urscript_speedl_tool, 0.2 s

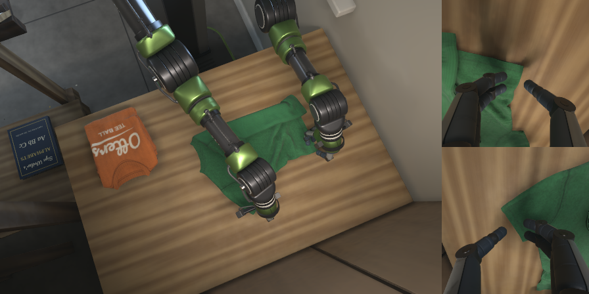R 119 917 0, 0 100 0, -49 0 87, 28, tips 0 -23 146, 12 21 146, -12 22 146. L 309 918 182, 0 100 0, 52 0 -85, 28, tips 0 23 145, 12 -22 146, -12 -22 147. Base. Camera 973, 0 98 19, 100 0 0

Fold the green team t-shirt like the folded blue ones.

speedl(in_tool([0.000, -0.002, 0.051, 0.00, 0.00, 0.00]), a=5) # right
rq_move(199) # right
set_thumb([0.000, 0.000, 0.000]) # right
set_index([0.000, 0.000, 0.000]) # right
set_middle([0.000, 0.000, 0.000]) # right
speedl(in_tool([-0.001, 0.000, 0.047, 0.00, 0.00, 0.00]), a=5) # left
rq_move(199) # left
set_thumb([0.000, 0.000, 0.000]) # left
set_index([0.000, 0.000, 0.000]) # left
set_middle([0.000, 0.000, 0.000]) # left
set_base([0.000, 0.000, 0.00])
